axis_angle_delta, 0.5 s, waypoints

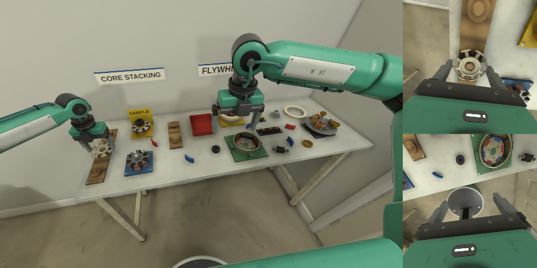R 476 -158 1014, 0 0 -100, 0 -100 0, 110. L 621 349 836, 0 0 -100, 3 -100 0, 84. Base. Camera 137 -10 1329, 72 -10 -69, -13 -99 0

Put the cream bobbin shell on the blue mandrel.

right position: 0.0 0.0 0.0; rotation: 0.56 -0.83 0.02 0.1
left position: -0.1 -0.1 1.1; rotation: -0.39 0.91 -0.11 0.1; gripper: 7.9
base: 0.0 0.0 0.0
